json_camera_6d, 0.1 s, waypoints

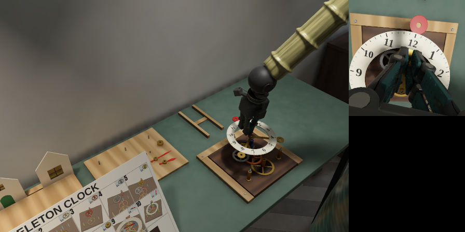R 260 39 1146, -5 66 75, 90 -29 31, 8. Base. Camera 918, -3 -77 -64
{"arm": {"position": [0.260, 0.039, 1.146], "rotation": [-0.425, -0.696, 0.579, 0.904, -0.293, 0.311], "gripper": 0.008}, "base": [0.000, 0.000, 0.000]}

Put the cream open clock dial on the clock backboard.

{"arm": {"position": [0.265, 0.044, 1.141], "rotation": [-0.551, -0.643, 0.532, 0.831, -0.366, 0.418], "gripper": 0.007}, "base": [0.000, 0.000, 0.000]}
